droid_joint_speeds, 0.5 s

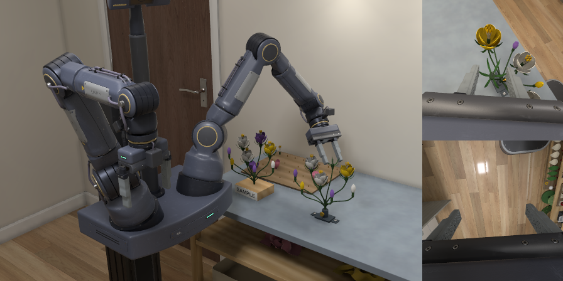R joints 23 -2 18 92 -19 89 -5, 359 -337 415, 0 0 -100, 0 100 0, 110. L joints 32 21 -39 102 58 65 47, 365 493 213, 61 -35 -71, -49 -87 0, 45. Torso joints 574. Base. Camera 1239 -1063 973, -63 68 -36, 74 67 -4

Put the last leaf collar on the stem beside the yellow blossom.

[0.00, 0.00, 0.00, 0.00, 0.00, 0.00, 0.00, 0.00, 0.00, 0.00, 0.00, 0.00, 0.00, 0.00, 0.00, 0.45, 0.000, 0.000, 0.000, 0.000]
